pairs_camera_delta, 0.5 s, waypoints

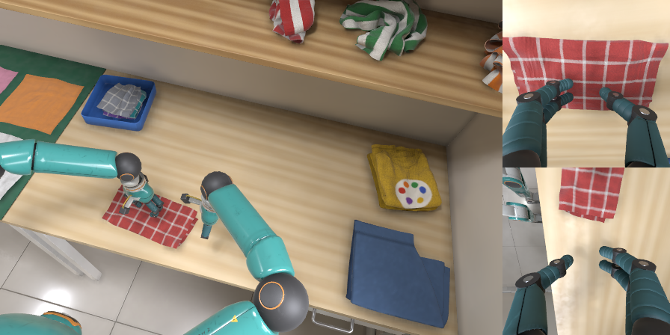R -120 155 995, -18 47 86, 20 -84 50, 38, tips 0 -28 146, 12 27 147, -12 27 147. L -326 124 1089, -4 54 84, -92 -35 18, 39, tips 0 28 146, 12 -27 147, -12 -27 147. Base. Camera 1842, 6 -53 -84

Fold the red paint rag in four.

R: position x=+2 y=+4 z=-5 rotation rx=+0.1 ry=-0.4 rz=+0.3 grip=+1 thumb thumb_x=+0 thumb_y=-1 thumb_z=+0 index index_x=+0 index_y=+0 index_z=+0 middle middle_x=+0 middle_y=+1 middle_z=+0 | L: position x=+4 y=+1 z=+2 rotation rx=+0.1 ry=-1.2 rz=-1.9 grip=+1 thumb thumb_x=+0 thumb_y=-1 thumb_z=+0 index index_x=+0 index_y=+1 index_z=+0 middle middle_x=+0 middle_y=+0 middle_z=+0 | base forward=+0 left=+0 turn_left=+0.0
